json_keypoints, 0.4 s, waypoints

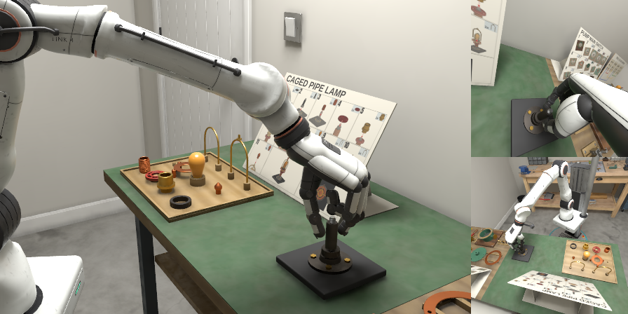R 701 -3 96, -1 1 -100, 98 -17 -1, 11, tips 13 43 176, 30 87 179, 9 63 99, -14 59 89, -31 58 80. Camera 477 -853 554, 5 94 -35, 100 -6 -1
{"arm": {"points": [701.3, -3.4, 215.7, 685.4, 0.0, 95.8, 715.7, -5.4, 95.6], "thumb": [13.0, 43.0, 176.5], "index": [29.9, 86.9, 179.0], "middle": [9.3, 63.1, 98.6], "ring": [-13.8, 59.2, 88.6], "little": [-30.6, 57.7, 79.8]}}

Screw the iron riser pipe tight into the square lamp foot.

{"arm": {"points": [701.4, -3.5, 215.7, 690.8, -1.0, 95.8, 710.5, -4.5, 95.7], "thumb": [11.5, 59.7, 175.4], "index": [33.4, 70.3, 175.6], "middle": [9.3, 63.0, 98.6], "ring": [-13.9, 59.2, 88.8], "little": [-30.2, 57.7, 79.7]}}
